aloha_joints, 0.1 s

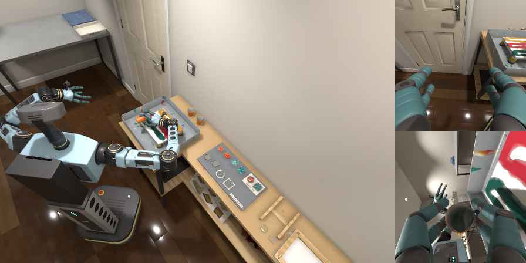R joints 68 96 -82 107 -5 59 -98, 435 -273 136, 30 94 -17, -8 -15 -99, 37, tips 19 -27 131, 19 27 131, -19 27 131, -19 -28 131. L joints 51 63 -32 128 -105 60 -75, 508 137 197, 64 -57 -52, -67 -74 0, 100, tips 19 58 131, 19 -58 131, -19 -58 131, -19 58 131. Torso joints 603. Base. Camera -420 -643 1174, 61 0 -79, 11 -99 8
[0.884, 1.100, -0.561, 2.238, -1.831, 1.043, -1.312, 0.89, 0.019, 0.058, 0.131, 0.019, -0.058, 0.131, -0.019, -0.058, 0.131, -0.019, 0.058, 0.131, 1.194, 1.670, -1.428, 1.867, -0.093, 1.037, -1.714, 0.33, 0.019, -0.027, 0.131, 0.019, 0.027, 0.131, -0.019, 0.027, 0.131, -0.019, -0.028, 0.131, 0.603, 0.000, 0.000, 0.000]

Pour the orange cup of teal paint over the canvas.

[0.886, 1.100, -0.561, 2.238, -1.832, 1.044, -1.311, 0.89, 0.019, 0.058, 0.131, 0.019, -0.058, 0.131, -0.019, -0.058, 0.131, -0.019, 0.058, 0.131, 1.206, 1.755, -1.475, 1.858, -0.054, 1.145, -1.742, 0.34, 0.019, -0.027, 0.131, 0.019, 0.027, 0.131, -0.019, 0.016, 0.128, -0.019, -0.017, 0.128, 0.603, 0.000, 0.000, 0.000]
